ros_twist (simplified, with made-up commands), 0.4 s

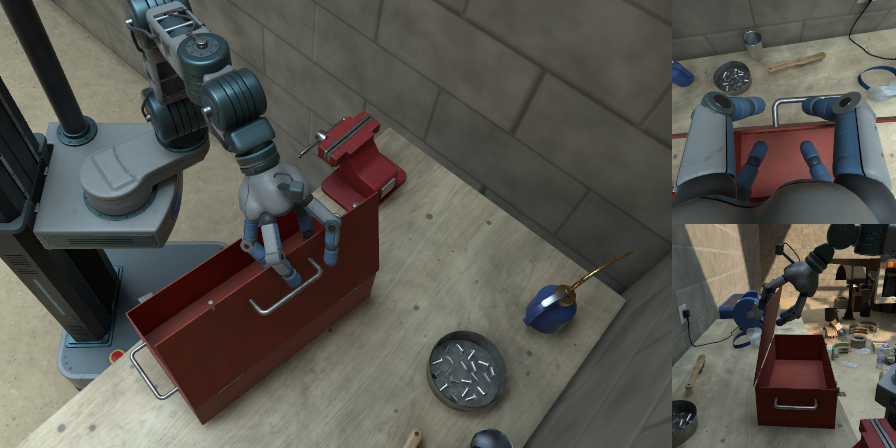R 444 -331 289, 36 -57 -74, -88 5 -47, 74, tips 0 -46 157, 44 0 157, 0 47 158, -48 0 158. Camera 422 -748 1102, 8 51 -86, 100 -5 7

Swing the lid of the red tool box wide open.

twist: {linear: {x: 0.070, y: -0.090, z: 0.020}, angular: {x: 0.02, y: 0.01, z: 0.03}}
gripper: {position: 0.071}
thumb: {thumb_x: 0.000, thumb_y: 0.001, thumb_z: 0.000}
index: {index_x: 0.011, index_y: 0.000, index_z: 0.003}
middle: {middle_x: 0.000, middle_y: 0.001, middle_z: 0.000}
ring: {ring_x: -0.002, ring_y: 0.000, ring_z: 0.000}
